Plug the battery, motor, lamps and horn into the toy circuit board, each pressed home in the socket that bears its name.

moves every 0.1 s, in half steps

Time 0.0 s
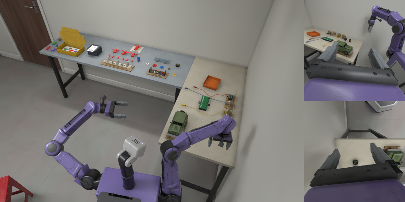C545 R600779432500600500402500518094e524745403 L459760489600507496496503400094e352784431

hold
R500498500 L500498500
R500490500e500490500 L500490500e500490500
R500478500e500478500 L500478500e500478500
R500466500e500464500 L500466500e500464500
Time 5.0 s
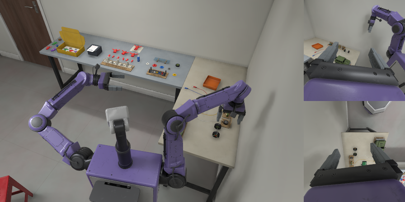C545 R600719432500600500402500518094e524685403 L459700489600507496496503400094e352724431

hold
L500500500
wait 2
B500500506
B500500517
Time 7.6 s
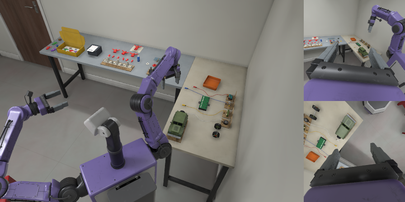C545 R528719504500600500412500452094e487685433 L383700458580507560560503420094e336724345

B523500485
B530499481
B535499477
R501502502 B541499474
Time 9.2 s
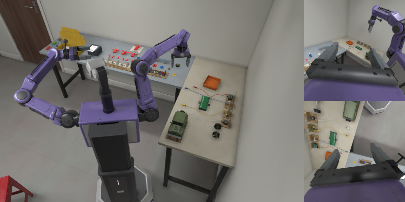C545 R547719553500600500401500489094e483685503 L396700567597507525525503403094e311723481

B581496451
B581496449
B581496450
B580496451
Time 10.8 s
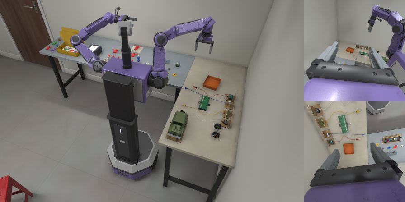C545 R595719599500600500407500536094e514685583 L467701680597507478478503403094e350724640

L498498496 B527499486
R498498498 B521499488
L496498496 B515499493
B508499496
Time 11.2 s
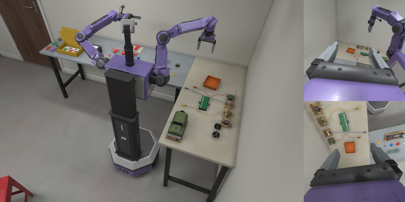C545 R599719602500600500408500538094e519685589 L473701687597507475475503403094e356724652

B503499497
B500499493
B499499486
B499499478
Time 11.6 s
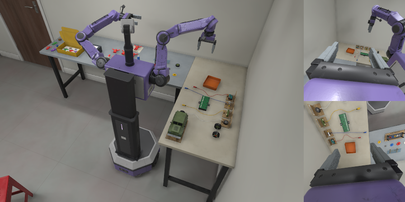C545 R599718599500600500408500540094e519685589 L475700686596507473473503404094e357724654

L504500500 B500499471
R502502500 B500499465
B500499459
R500500496 L502500498 B500499454
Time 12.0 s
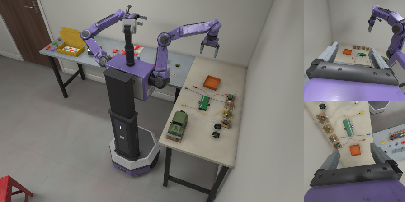C545 R602719585500600500413500549094e521685583 L487700684593507464464503407094e366724662

B500499448
B500499442
B500499437
B500499432
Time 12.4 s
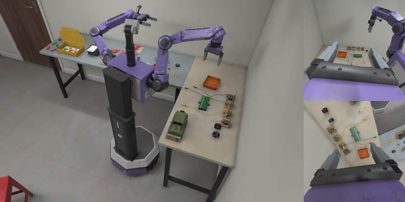C545 R604719561500600500422500562094e523685573 L506700677586507449449503414094e382724675

B499499428
R499500498 B499499423
L499498498 B499499418
B499499415
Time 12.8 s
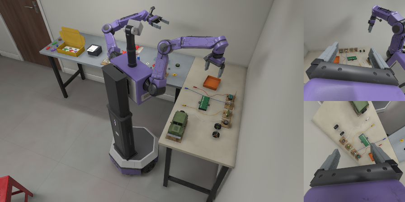C545 R599719529500600500437500578094e523685559 L529700664573507432432503427094e406723688

B499499413
L502500499 B499499410
B499499408
B499499407
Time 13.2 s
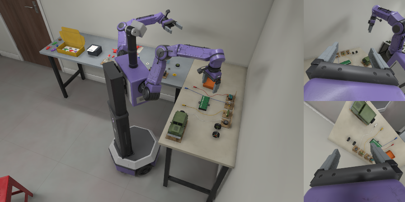C545 R588719499500600500455500589094e519685542 L548700646557507418418503443094e438723696

B499499407
R499500499 B499499406
B499499407
B499499407
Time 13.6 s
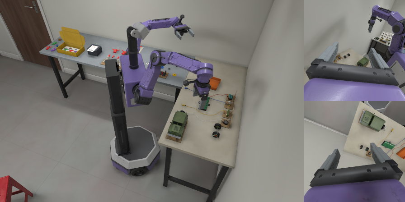C545 R563719464500600500483500598094e511685527 L568700616531507405405503469094e472723697

B498499409
B498498411
B498498413
B499498416
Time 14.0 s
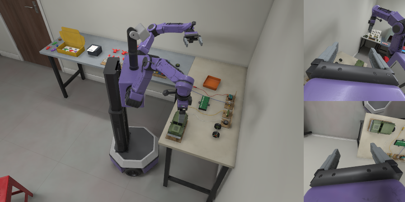C545 R535719441500600500507500600094e499685515 L576700587507507400400503493094e503723689

B499498420
B499498424
B498498429
B498498434
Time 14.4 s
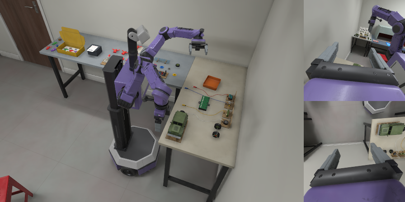C545 R508719427500600500527500596094e488685507 L578700562487507401401503514094e528723676

R500498502 B498498438
B498498443
L500500502 B498498449
B499498455
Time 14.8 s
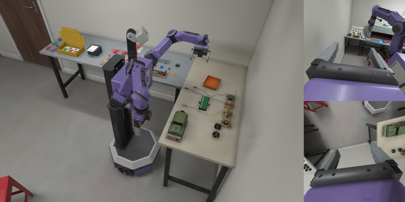C545 R486719421500600500542500591094e477685503 L576700544472507404404503529094e544723663

B499498462
B499498470
R502500500 B499497477
L500500504 B500497482
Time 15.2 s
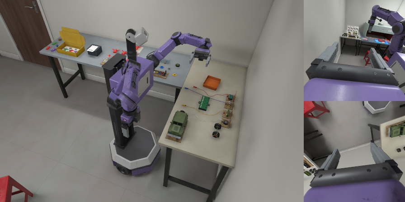C545 R474719419500600500549500587094e471685501 L573700534464507407407503536094e553723655

R504500502 B500497490
L502500502
hold
R500498502
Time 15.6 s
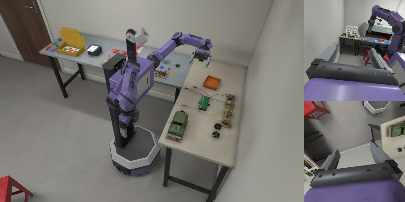C545 R473719419500600500550500587094e470685501 L573700533463507407407503537094e554724653

hold
hold
hold
hold
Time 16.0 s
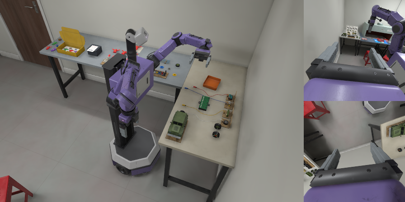C545 R473719419500600500550500587094e470685501 L573700533463507407407503537094e554724653

hold
B500500500
L502508498502500498500
L509534491505502491500
L522580484512506481500e509494485
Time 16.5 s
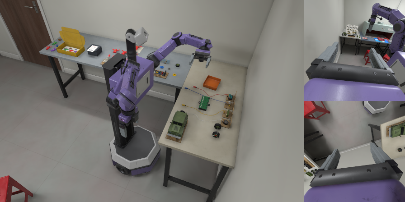C545 R473719419500600500550500587094e470685501 L573702533463508408407504538094e554723653

L536638478521512470500e515488472
L547698483530520457500e520484460
L550750499537532448500e525482449
L547792529542546439500e528484439
